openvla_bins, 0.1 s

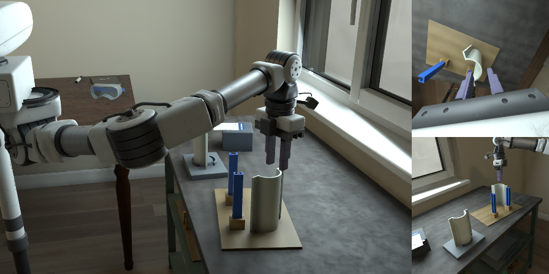R 165 58 1014, 1 93 36, 60 28 -75, 32. Base. Camera 609, 0 -93 -36

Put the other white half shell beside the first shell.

129 132 130 128 128 128 74 128 128 128
